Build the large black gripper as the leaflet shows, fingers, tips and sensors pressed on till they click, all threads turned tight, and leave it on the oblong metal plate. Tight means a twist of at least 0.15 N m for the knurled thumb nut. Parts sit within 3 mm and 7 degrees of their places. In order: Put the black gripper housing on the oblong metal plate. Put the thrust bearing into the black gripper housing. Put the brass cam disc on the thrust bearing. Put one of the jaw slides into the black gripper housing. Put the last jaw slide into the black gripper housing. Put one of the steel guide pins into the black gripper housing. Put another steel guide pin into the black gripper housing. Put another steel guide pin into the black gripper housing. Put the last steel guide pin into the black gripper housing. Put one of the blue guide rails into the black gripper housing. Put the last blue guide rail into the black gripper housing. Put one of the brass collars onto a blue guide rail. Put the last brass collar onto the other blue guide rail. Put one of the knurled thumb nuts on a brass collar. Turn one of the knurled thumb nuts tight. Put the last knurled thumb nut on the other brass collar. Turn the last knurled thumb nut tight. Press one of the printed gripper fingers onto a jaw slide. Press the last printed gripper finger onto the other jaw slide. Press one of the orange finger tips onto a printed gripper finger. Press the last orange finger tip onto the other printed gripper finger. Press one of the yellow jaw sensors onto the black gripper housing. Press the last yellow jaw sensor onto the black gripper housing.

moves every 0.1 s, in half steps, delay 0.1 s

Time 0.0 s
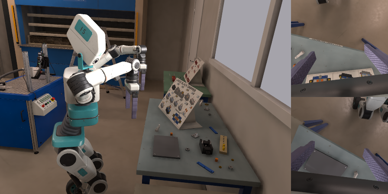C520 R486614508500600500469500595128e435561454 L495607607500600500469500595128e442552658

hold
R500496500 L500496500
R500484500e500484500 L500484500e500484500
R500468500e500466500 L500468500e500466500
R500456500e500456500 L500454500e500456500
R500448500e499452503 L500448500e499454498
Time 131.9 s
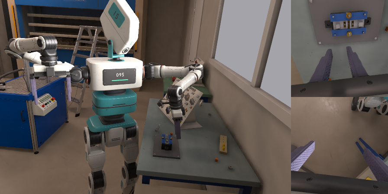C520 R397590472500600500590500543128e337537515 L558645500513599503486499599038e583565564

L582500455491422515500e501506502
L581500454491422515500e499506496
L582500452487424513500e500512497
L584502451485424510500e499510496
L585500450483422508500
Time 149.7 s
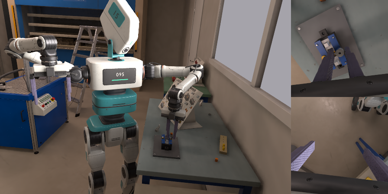C520 R397590472500600500590500543128e337537515 L545652511500600500599499484028e586565572

L500500500500386500500
L501502502501386502500
L500500500501386502500e500496500
L500500500500386500500
L500500500500386500500
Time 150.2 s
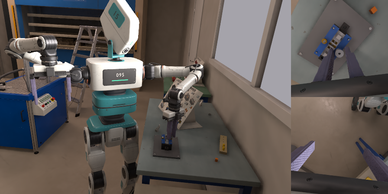C520 R397590472500600500590500543128e337537515 L545652511500600500561499580028e585565571

L498500501500384500500
L500500500500384500500e500496500
L500500500500386500500
L500500500500386500500
L500500500500386500500e500500500
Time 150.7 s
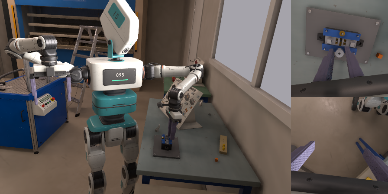C520 R397590472500600500590500543128e337537515 L545652511500600501457499590028e585565571

L500500500500386500500
L500500500500386500500
L500500500499386498500e501496504
L500500500499384498500
L499500498500384500500
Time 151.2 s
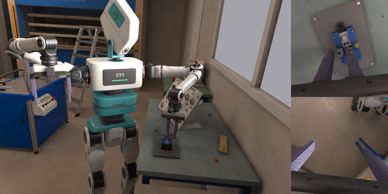C520 R397590472500600500590500543128e337537515 L545652511500600500400500504028e585565572

L500500500498386501500e501498504
L500500500500386500500
L500500500500386500500
L500500500500386500500
L500500500500386500500e500494500
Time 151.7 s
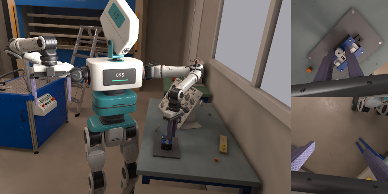C520 R397590472500600500590500543128e337537515 L545652511500600500450500413028e586565572

L500500500500392500471
L500500500500434500500
L500500500500478500500
hold
L500500500500500500500
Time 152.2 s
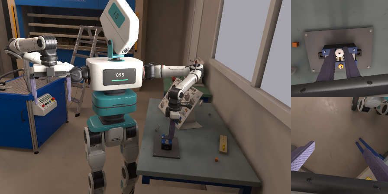C520 R397590472500600500590500543128e337537515 L545652511500600499500499400021e586565572

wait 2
L500502500500548500500
L500504500500598500500
L500506500500614500500e500500500
L500508500500614500500
L500510500500614500500
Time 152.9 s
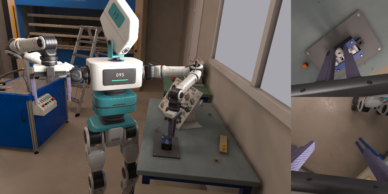C520 R397590472500600500590500543128e337537515 L545652511500600500429499430021e586565572

L500512500500616500500e499502496
L499512498500616500500e500498497
L499512498500616500500e499502496
L499512498500616500500e499504496
L497512500501616502500e500504497
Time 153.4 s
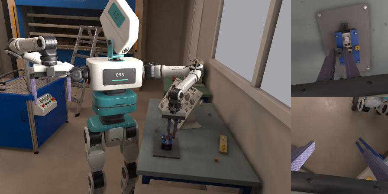C520 R397590472500600500590500543128e337537515 L546652511500600500405500531021e585565571

L497512500501616502500e500504497
L497512500501616502500e499504496
L497512500501616502500e499504496
L497512500501614502500e500504497
L497512500501616502500e500504497
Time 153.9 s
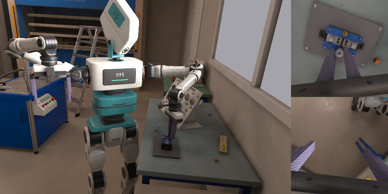C520 R397590472500600500590500543128e337537515 L546652511501600500483500599020e585565571

L498512501501616502500e501502502
L498512501501616502500
L498512501500608500500
L498512501500566500500
L498512501501524502500
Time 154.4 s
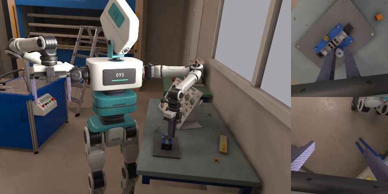C520 R397590472500600500590500543128e337537515 L546652511501600500569500572020e585565571

hold
hold
L498512501500524500500
L498512501500548500500
L498512501501556502500
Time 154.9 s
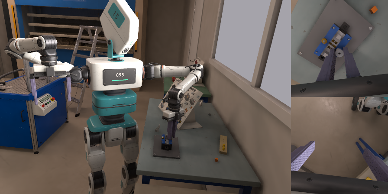C520 R397590472500600500590500543128e337537515 L546652511501600499582500557020e586565572

L498512501503556500500e500496497
L498510501503556500500
L498510501500558500500
L498510501500558500500
L498510501500556500500
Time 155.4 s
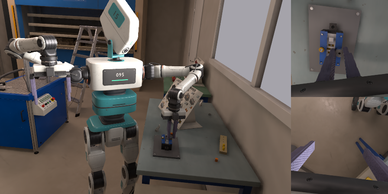C520 R397590472500600500590500543128e337537515 L546652511501600499600499506020e585565571

L498510501501556502500
L498510501501554502500
L498510501500534500500
hold
hold
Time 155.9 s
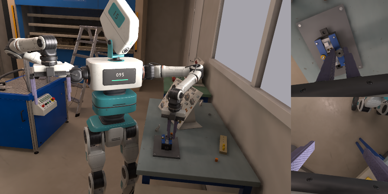C520 R397590472500600500590500543128e337537515 L546652511500600499596499471020e586566572

L498506501
L498502501500500500510
L498502501500500500508
hold
hold
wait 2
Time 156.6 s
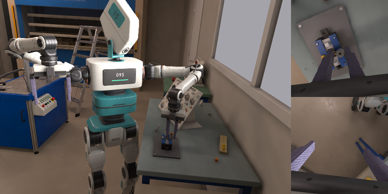C520 R397590472500600500590500543128e337537515 L545653511500600499596499471028e586566572

L502500499500492500500
L502500499500454500500e499492498
L500500500500412500500
L500500500500394500500
L500500500501390502500
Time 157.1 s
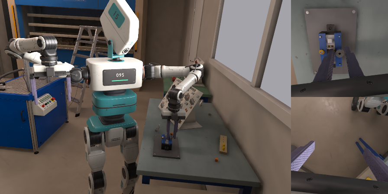C520 R397590472500600500590500543128e337537515 L545653511501600500597499525028e585565571

L500500500501390502500e499496496
L500500500500390500500
L500500500500390500500
L498502501500390500500
L500500500500390500500e499496498
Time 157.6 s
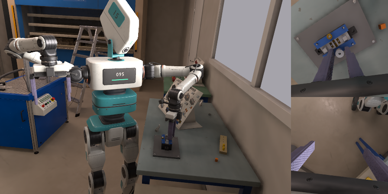C520 R397590472500600500590500543128e337537515 L545653511500600501516499599028e585565571

L500500500500398500500
L500500500500436500500
hold
hold
L500500500498500501472
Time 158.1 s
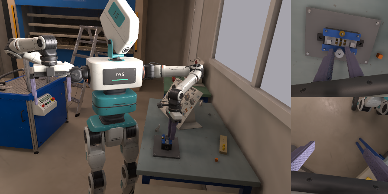C520 R397590472500600500590500543128e337537515 L545653511500600501478499598028e585565571

hold
hold
hold
hold
hold
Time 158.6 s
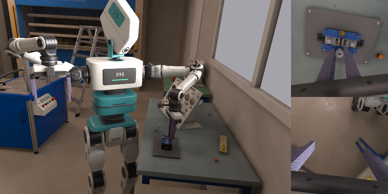C520 R397590472500600500590500543128e337537515 L545653511499600500478500597020e586565571

hold
L500502500
L500504500
L500506500
L500508500
L500510500
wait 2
L500510500502524499500
L500510500502546499500
L500510500500554500500
L500510500500556500500
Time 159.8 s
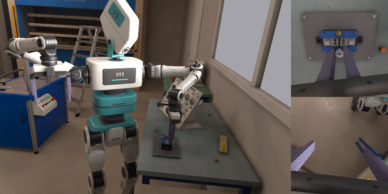C520 R397590472500600500590500543128e337537515 L545653511500600500505500600020e585565571

L500510500500556500500e500498500
L500510500500556500500e499496498
L500510500500556500500
L500510500500556500500
L500510500501556502500
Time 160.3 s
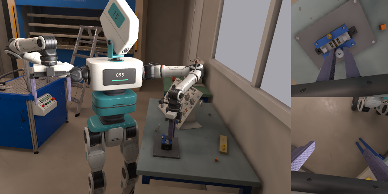C520 R397590472500600500590500543128e337537515 L545653511501600500554500584020e585565571

L500508500501556502500
L500508500500556500500
L500508500500556500500
L500508500500556500500e498500494
L500508500500556500500e498498494
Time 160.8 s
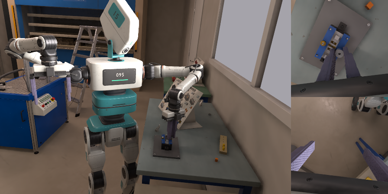C520 R397590472500600500590500543128e337537515 L546653511500600500589500546020e586565571

L500508500500556500500e499498498
L500508500500556500500
L499508498500556500500
L499508498500556500500
L499508498500556500500
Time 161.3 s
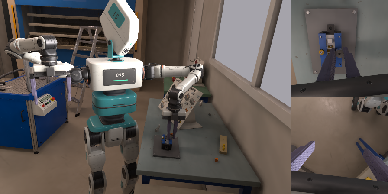C520 R397590472500600500590500543128e337537515 L546653511500600500600500495020e585565571

L499508498500552500500
L499508498500532500500
L499508498500512500500
hold
hold
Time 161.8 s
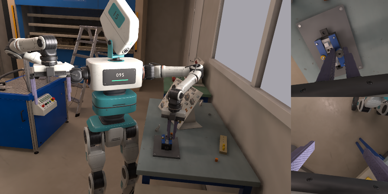C520 R397590472500600500590500543128e337537515 L546653511500600500596500471020e586565572

L499506498
L499502498500500500510
L499502498500500500508
hold
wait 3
L501500502500494500500
